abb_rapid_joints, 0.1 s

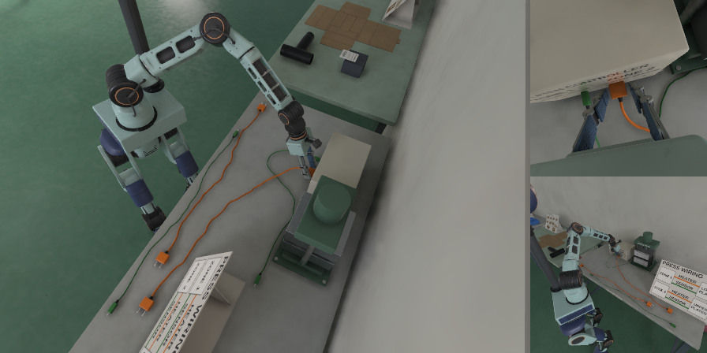R joints -71 61 -48 86 -118 -33 158, 569 415 64, 39 16 -90, 38 -92 0, 48. Torso joints 381. Base. Camera 923 -223 1071, -37 40 -84, 66 74 6
MoveAbsJ [-70.8,60.9,-48.1,85.8,-118.4,-32.7,158.3], vmax, fine, tool0;
g_MoveTo 47.8;
Set_torso [380.8];
Set_base [0.0,0.0,0.0];

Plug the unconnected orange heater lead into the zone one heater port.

MoveAbsJ [-71.1,60.5,-48.2,86.1,-118.5,-32.8,158.3], vmax, fine, tool0;
Set_base [0.2,0.1,0.0];
